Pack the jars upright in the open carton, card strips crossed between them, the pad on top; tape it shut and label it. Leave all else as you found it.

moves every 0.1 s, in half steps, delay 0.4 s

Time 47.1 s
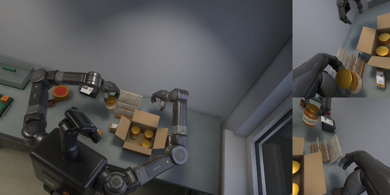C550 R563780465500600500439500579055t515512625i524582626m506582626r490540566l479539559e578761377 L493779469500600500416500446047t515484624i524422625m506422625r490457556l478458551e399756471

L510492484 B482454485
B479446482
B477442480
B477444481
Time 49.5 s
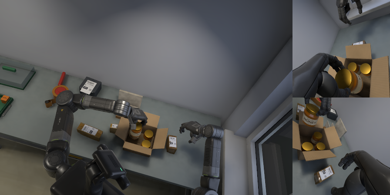C550 R602780416500600500447500585055t515512625i524582626m506582626r490540566l479539559e608761326 L533779426500600500411500455047t515484624i524422625m506422625r490457556l478458551e439756438

L498580499
L499580496t504464489
L499580498e489536495
L498578499e491536494
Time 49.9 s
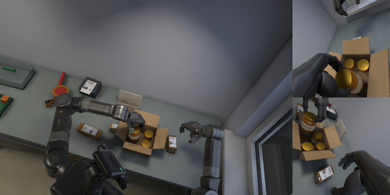C550 R602780416500600500447500585055t515512625i524582626m506582626r490540566l479539559e608761326 L531792427500600500411500455047t515484624i524422625m506422625r490457556l478458551e436762438

L498574499e491534494
L499558498e495530495
L499538498e497520495
L499524498e499514498
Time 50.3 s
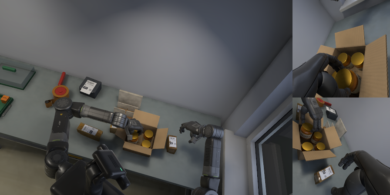C550 R602780416500600500447500585055t515512625i524582626m506582626r490540566l479539559e608761326 L531809427500600500411500455047t515484624i524422625m506422625r490457556l478458551e434771437

L499516498e499508498
L499510498
hold
hold
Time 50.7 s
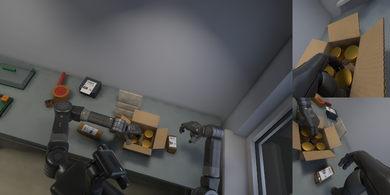C550 R602779416500600500447500585055t515512625i524582626m506582626r490540566l479539559e608761326 L531820427500600500411500455047t515484624i524422625m506422625r490457556l478458551e433777436

hold
hold
L498500499t501481497i499510499m500510498
Lt500499500i500500501m500501500
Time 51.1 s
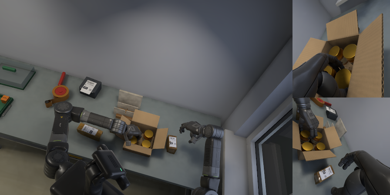C550 R602780415500600500447500585055t515512625i524582626m506582626r490540566l479539559e608761326 L531822427500600500411500455047t516484624i524422625m506422625r490457556l478458551e433778436

Lt500501500i500499500m500499500
Lt500501500i500498500m500498500
Lt500501500m500498500
Lt500502500i500498500m500497500
Lt500505500i500496500m500496500r500501502l500501501
Lt499503500m500498500r500502506l500502505
Lt499501500i500499500m500501500r500501505l500501504
